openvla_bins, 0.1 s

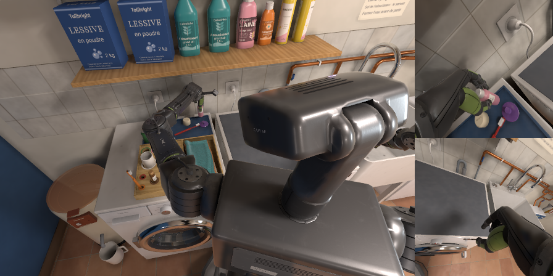R 553 46 723, -12 66 74, 25 -71 66, 13, tips 15 27 125, 15 67 126, 6 44 74, -9 40 66, -21 39 60. L -39 -178 1111, 4 62 78, -3 78 -62, 25, tips 15 -27 124, 23 -66 125, 6 -68 125, -10 -42 57, -22 -42 51. Base. Camera 788, -5 -70 -72

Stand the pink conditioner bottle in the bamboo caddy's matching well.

128 128 128 128 128 128 33 128 128 128 128 128 128 128 128 128 128 128 128 128 128 128 119 134 120 127 126 127 26 128 128 128 128 128 128 128 128 128 128 127 127 128 128 128 128 128 128
